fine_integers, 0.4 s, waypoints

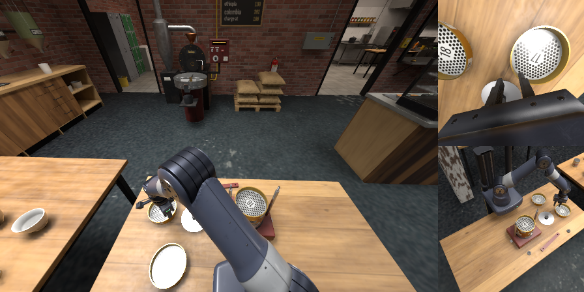R 357 419 100, 0 -1 -100, 72 69 -1, 34. Base. Camera 26 158 814, 77 2 -64, 3 -100 0
35735,41909,10025,12317,28898,-103,3389,0,0,0

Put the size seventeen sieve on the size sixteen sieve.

35688,42625,3681,12129,29017,-1,3389,0,7,0
